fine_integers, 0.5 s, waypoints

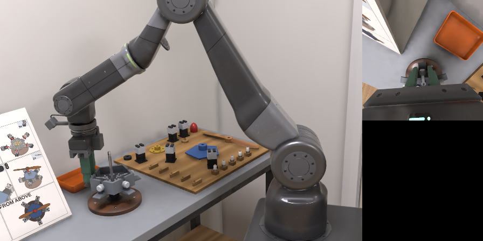R 587 33 899, 0 1 -100, 20 -98 -1, 26. Base. Camera -26 988 1424, 32 -89 -33, -94 -32 -6
58693,3349,89872,-31168,-3146,14,2557,0,0,0

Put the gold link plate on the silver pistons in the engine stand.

57614,-4412,93168,-31262,-2036,-7,3198,3,-9,5
